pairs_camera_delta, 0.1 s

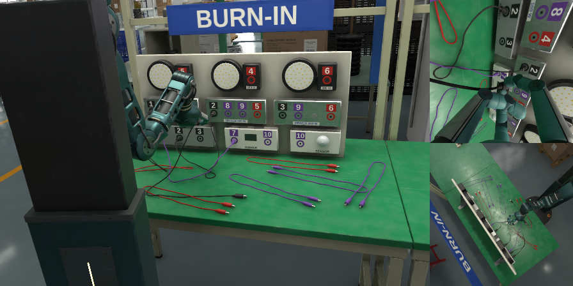R -63 -73 1424, 32 25 91, 47 -88 8, 23, tips 0 30 106, 13 7 149, -12 7 150. Base. Camera 676, -7 -92 -39

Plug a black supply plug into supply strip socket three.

position x=-14 y=+11 z=+48 rotation rx=-7.3 ry=-5.5 rz=-8.8 grip=-15 thumb thumb_x=+0 thumb_y=+0 thumb_z=+0 index index_x=-20 index_y=-12 index_z=-14 middle middle_x=+21 middle_y=-12 middle_z=-15 | base forward=+0 left=+0 turn_left=+0.0
